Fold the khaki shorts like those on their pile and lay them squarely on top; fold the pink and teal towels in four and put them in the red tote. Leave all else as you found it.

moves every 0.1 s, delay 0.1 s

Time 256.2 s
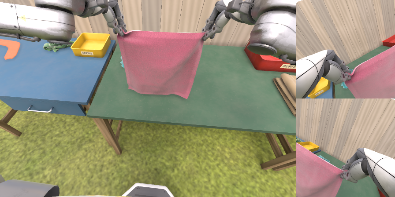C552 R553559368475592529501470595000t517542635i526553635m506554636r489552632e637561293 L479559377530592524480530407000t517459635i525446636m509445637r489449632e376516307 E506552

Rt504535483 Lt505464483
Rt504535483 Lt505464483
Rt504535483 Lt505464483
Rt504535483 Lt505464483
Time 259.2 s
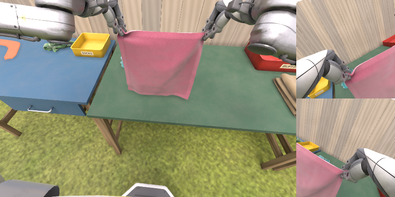C551 R553559368476593529501470595000t517542635i526553635m506554636r489552632e639561293 L480559377530592524481530407000t517459635i525446636m509445637r489449632e377516308 E506552

Rt504535483 Lt505464483 B507460501
Rt504535483 Lt505464483 B509451501
Rt504535483 L503498499t505464483 B511443501
Rt504535483 Lt505464483 B512438501
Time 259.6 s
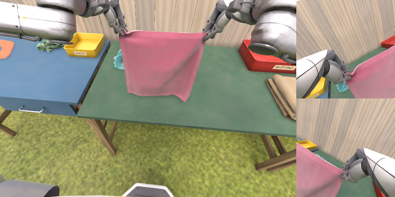C551 R554559369475592529501470595000t517542635i526553635m506554636r489552632e637561292 L480559377530592524480530407000t517459635i525446636m509445637r489449632e376516308 E506552

Rt504535483 Lt505464483 B512435501
Rt504535483 Lt505464483 B512435501
Rt504535483 Lt505464483 B511437501
Rt504535483 Lt505464483 B511442501
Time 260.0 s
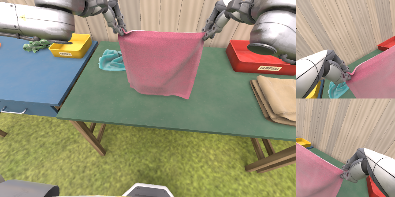C552 R553559368475592529501470595000t517542635i526553635m506554636r489552632e640561293 L479559377530592524480530407000t517459635i525446636m509445637r489449632e379516307 E506552

Rt504535483 Lt505464483 B509449501
Rt504535483 Lt505464483 B508458501
Rt504535483 Lt505464483 B506468500
Rt504535483 Lt505464483 B504480500
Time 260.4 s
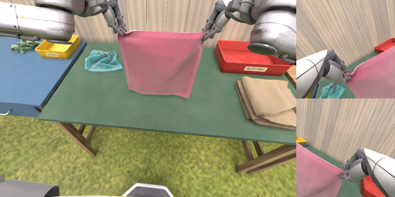C552 R553559368475592529501470595000t517542635i526553635m506554636r489552632e637561293 L479559377529593524480530407000t517459635i525446636m509445637r489449632e375516307 E506552

Rt504535483 Lt505464483
Rt504535483 Lt505464483
Rt504535483 Lt505464483
Rt504535483 Lt505464483
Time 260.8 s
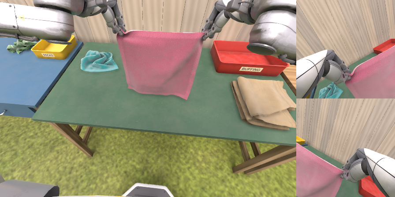C552 R553559368475592529501470595000t517542635i526553635m506554636r489552632e636561293 L479559377530592524480530407000t517459635i525446636m509445637r489449632e375516307 E506552

Rt504535483 Lt505464483
Rt504535483 Lt505464483
Rt504535483 Lt505464483
Rt504535483 Lt505464483
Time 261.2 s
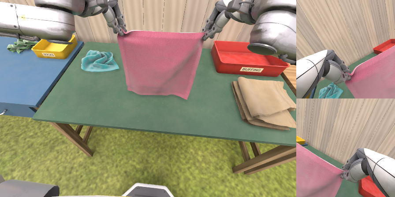C552 R553559368475592529501470596000t517542635i526553635m506554636r489552632e636561293 L479559377530593524480530407000t517459635i525446636m509445637r489449632e375516307 E506552

Rt504535483 Lt505464483
Rt504535483 Lt505464483
Rt504535483 Lt505464483
Rt504535483 Lt505464483
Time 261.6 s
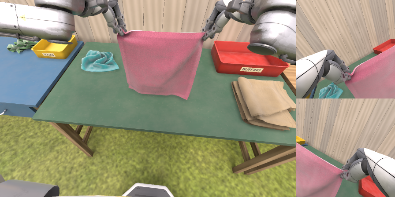C551 R553559368475592529501470595000t517542635i526553635m506554636r489552632e637561293 L479559377530592524480530407000t517459635i525446636m509445637r489449632e376516307 E506552

Rt504535483 Lt505464483 E494498
Rt504535483 Lt505464483 E483492
Rt504535483 Lt505464483 E474487
Rt504535483 Lt505464483 E478489
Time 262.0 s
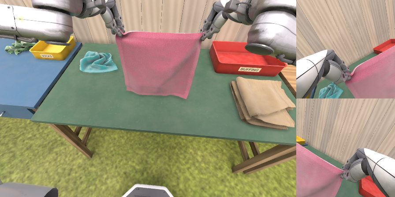C551 R548559370474592528497470595000t517542635i526553635m506554636r489552632e634561297 L474559376529592525484530406000t517459635i525446636m509445637r489449632e373517303 E504551

Rt504535483 Lt505464483
Rt504535483 Lt505464483
Rt504535483 Lt505464483
Rt504535483 Lt505464483
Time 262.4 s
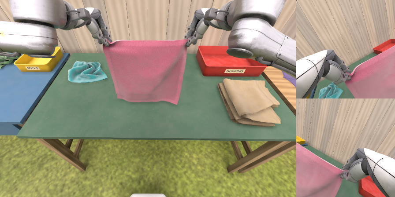C549 R539560372472592526491470595000t517542635i526553635m506554636r489552632e630562305 L465560373527592526490530405000t517459635i525446636m509445637r489449632e369517294 E500549

Rt504535483 Lt505464483
Rt504535483 Lt505464483
Rt504535483 Lt505464483
Rt504535483 Lt505464483
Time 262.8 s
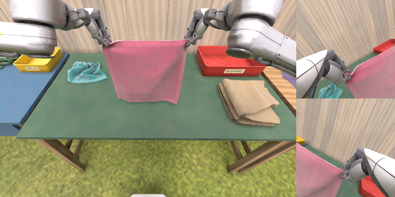C549 R539560372472592526491470595000t517542635i526553635m506554636r489552632e630562305 L465560373527592526490530405000t517459635i525446636m509445637r489449632e369517294 E500549

Rt504535483 Lt505464483
R500499498t504535483 L500499498t505464483
R500499493499500500500t504535483 L500499493499500500500t505464483
R500500486t504535483 L500500487t505464483
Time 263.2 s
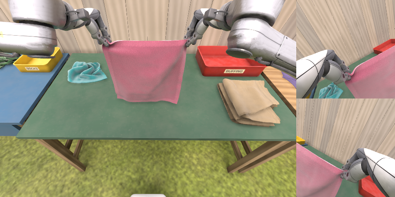C549 R539560372472592526491470595000t517542635i526553635m506554636r489552632e630562305 L465560373527593526490530405000t517459635i525446636m509445637r489449632e368517293 E500549

R501501479498500500500t504535483 L500502479498500500500t505464483
R501504474496500499500t504535483 L499504475496500501500t505464483
R500508474495500499500t504535483 L499507475495501501500t505464483
R500511478495501499500t504535483 L499511479495501500500t505464483
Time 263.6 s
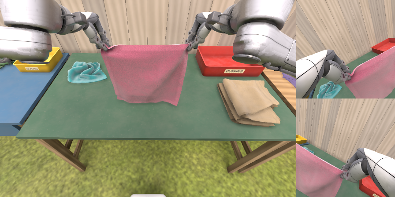C549 R539562362473594522491475596000t517542635i526553635m506554636r489552632e632561303 L465562363527594522489525404000t517459635i525446636m509445637r489449632e366517290 E500549

R500515487494500499500t504535483 L499516487494500500500t505464483
R500517496493500499500t504535483 L500518496493500501500t505464483
R500521504493500499500t504535483 L501522504492501501500t505464483
R501524509493500499500t504535483 L501524509492500501500t505464483e507505514
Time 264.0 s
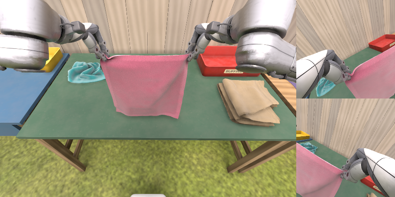C549 R539570359474596513492484598000t517542635i526553635m506554636r489552632e632563302 L465570361526596512488516402000t517459635i525446636m509445637r489449632e367518292 E500549

R500524513494500500500t504535483 L500523512494500501500t505464483e507506514
R500521515496500500500t504535483 L500520514497500501500t505464483e507507514
R500519517498500500500t504535483 L500519517498500500500t505464483e507508514
R500517519498500500500t504535483 L500518519498500500500t505464483
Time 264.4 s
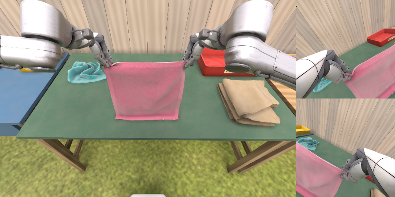C549 R539579366474596507491491599000t517542635i526553635m506554636r489552632e630568303 L465579367526597506488509401000t517459635i525446636m509445637r489449632e369521297 E500549

R500518520498500500500t504535483 L500517521498500500500t505464483
R501517522498500499500t504535483 L500517522498500500500t505464483
R501516522498500500500t504535483 L500517522498499500500t505464483
R500516521498501500500t504535483 L500516521498499501500t505464483
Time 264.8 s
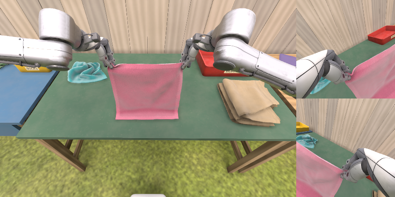C549 R540586374475597503491495599000t517542635i526553635m506554636r489552632e627571305 L465586375526597502488506401000t517458635i525446636m509445637r489449632e373525303 E500549

R500516520498501500500t504535483 L500515521498500501500t505464483
R500515520t504535483 L501515521498500500500t505464483
R501515521499500500500t504535483 L501516521498500500500t505464483
R501516521498500500500t504535483 L500516521498500500500t505464483
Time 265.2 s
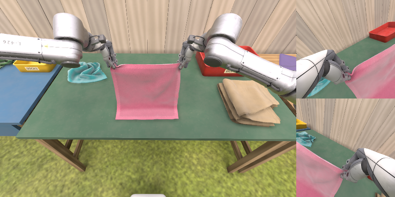C549 R540593383475597500492498600000t517542635i526553635m506554636r489552632e623574308 L465593384525597499488502401000t517458635i525446636m509445637r489449632e378528309 E500549

R501515521498500499500t504535483 L500515521t505464483e513506514
R500515521498500499500t504535483 L500514521498500500500t505464483
R500514522498500500500t504535483 L500514521498499501500t505464483
R500515522498500500500t504535483 L500515521498499501500t505464483
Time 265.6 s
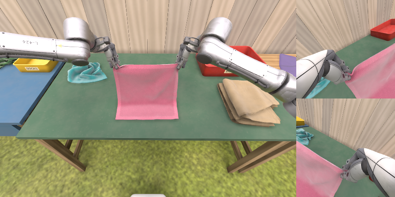C549 R540601394476597496491502600000t517542635i526553635m506554636r489552632e618576311 L465601395524597495488498401000t517458635i525446636m509445637r489449632e383531314 E500549

R500515521498501500500t504535483 L500516521498500500500t505464483
R500516521498501500500t504535483 L500515522498500500500t505464483
R500515521t504535483 L500515521t505464483
R500515520499500500500t504535483 L501515521499500501500t505464483
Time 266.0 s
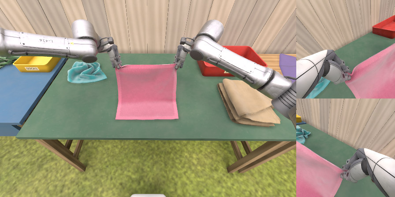C549 R540608402475597492492506599000t517542635i526553635m506554636r489552632e612578315 L465607403524597492488494401000t517458635i525446636m509445637r489449632e390535320 E500549

R501515520t504535483 L501516520t505464483
R501516521t504535483 L500516520t505464483
R500516521500500499500t504535483e482499511 L500516521500499500500t505464483e521512513
R500516520499500499500t504535483 L500515521499499500500t505464483
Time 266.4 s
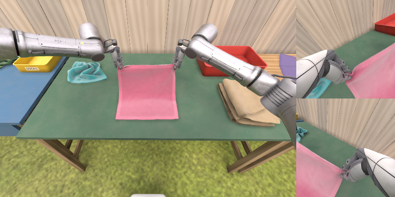C549 R540616412476597491491508599000t517542635i526553635m506554636r489552632e606578318 L465616413524597490488493401000t517458635i525446636m509445637r489449632e397539325 E500549

R500515520t504535483 L500515520t505464483
R500515520499501500500t504535483 L500515520499500500500t505464483
R500514518t504535483 L501514518t505464483
R500512516t504535483 L500513515t505464483
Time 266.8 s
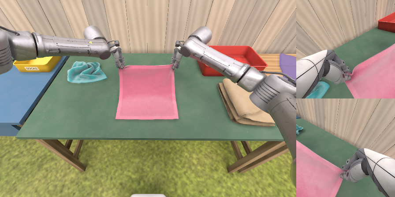C549 R540622421476596488492510599000t517542635i526553635m506554636r489552632e598578323 L466622422524596488488490401000t517458635i525446636m509445637r489449632e406545329 E500549

R501509511500500500500t504535483 L500509511500500501500t505464483
R500505507t504535483 L500505507t505464483
R501503503t504535483 L500503503t505464483
Rt504535483 Lt505464483
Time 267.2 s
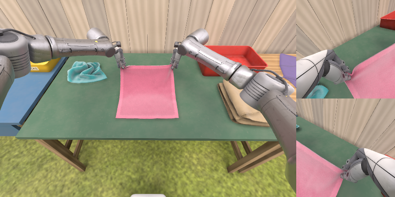C549 R540626425476596488491510599000t517542635i526553635m506554636r489552632e593578324 L465626426523596487488490401000t517458635i525446636m509445637r489449632e411548331 E500549

Rt504535483 Lt505464483
Rt504535483 Lt505464483
Rt504535483 Lt505464483
Rt504535483 Lt505464483
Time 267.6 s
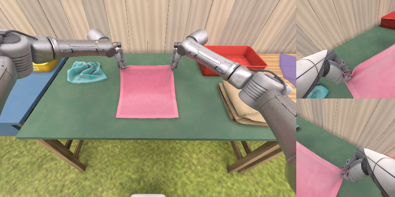C549 R541626425476596488492510599000t517542635i526553635m506554636r489552632e593578324 L466626426523596488488490401000t517458635i525446636m509445637r489449632e411548331 E500549

Rt504535483 Lt505464483
Rt504535483 Lt505464483
Rt504535483 Lt505464483
Rt504535483 Lt505464483
Rt504535483 Lt505464483
Rt504535483 Lt505464483
Rt504535483 Lt505464483
Rt504535483 Lt505464483
Rt504535483 Lt505464483
R500498497t504535483 L500498496t505464483
R499497493501500500500t504535483 L500497493502500500500t505464483
R499496488503500500500t504535483 L500496488504500500500t505464483
R499495482505500500500t504535483 L499495481505500499500t505464483
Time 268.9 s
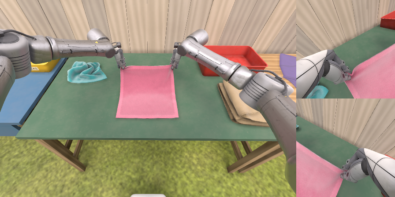C549 R540626424476597489492509599000t517542635i526553635m506554636r489552632e596579322 L466625425523597489488492401000t517458635i525446636m509445637r489449632e407547329 E500549

R500494477507500501500t504535483 L499494476506499499500t505464483e477495490
R499495473507500501500t504535483 L499496472507499499500t505464483e474499488
R500496471507500501500t504535483 L500496470507500499500t505464483
R500498470508500501500t504535483 L500498470507501499500t505464483
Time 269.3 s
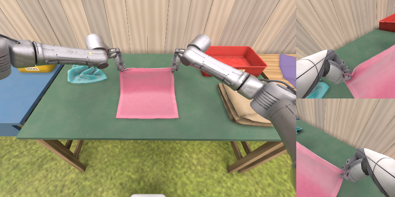C549 R540624413476597501492497600000t517542635i526553635m506554636r489552632e607586315 L465624414524597500489503401000t517458635i525446636m509445637r489449632e395547324 E500549

R499498471508500501500t504535483 L500499471508501498500t505464483
R499500471508500501500t504535483 L500501470508500498500t505464483
R500501470508499501500t504535483 L499502470508500499500t505464483
R500503470508499501500t504535483e515517478 L500503470508500499500t505464483
